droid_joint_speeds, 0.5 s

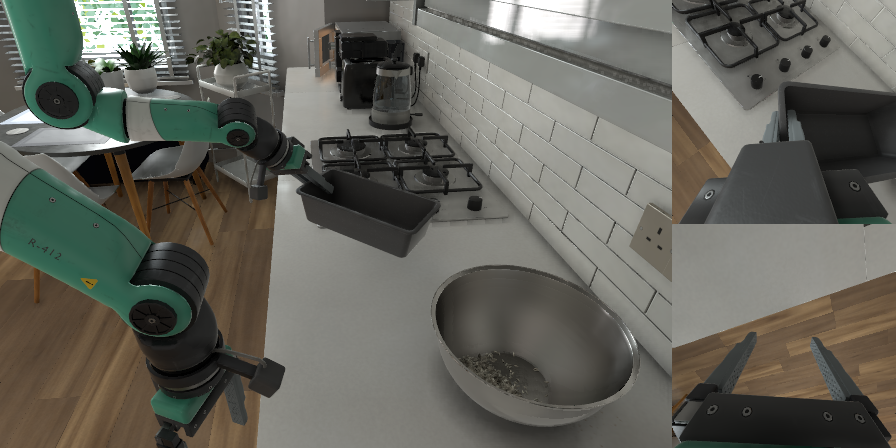R joints -28 44 2 1 -45 -157, 336 -16 981, 1 2 -100, 9 -100 -1, 80. L joints 39 -12 94 -25 -43 61, 230 478 1065, 31 63 -72, 95 -14 28, 10. Torso joints 613. Base. Camera 579 -203 1454, -36 77 -53, 91 42 -1

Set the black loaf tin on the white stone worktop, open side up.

[0.00, 0.00, 0.00, 0.00, 0.00, 0.00, 0.00, 0.08, 0.02, -0.68, -0.60, 0.33, 1.02, 1.00, 0.000, 0.000, 0.000, 0.000]
